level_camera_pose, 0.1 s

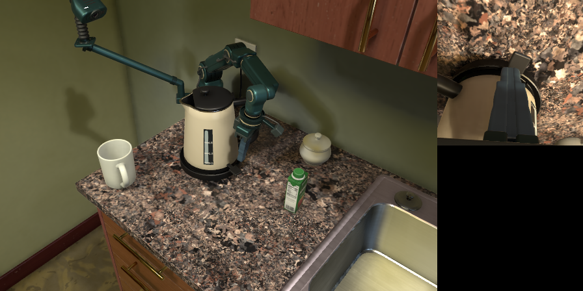R 66 776 909, -13 99 10, -57 1 -82, 0. Camera 1898, 0 63 78, 100 0 0
R517694477487599510443501418000

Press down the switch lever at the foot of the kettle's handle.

R514696475489599508439500421000
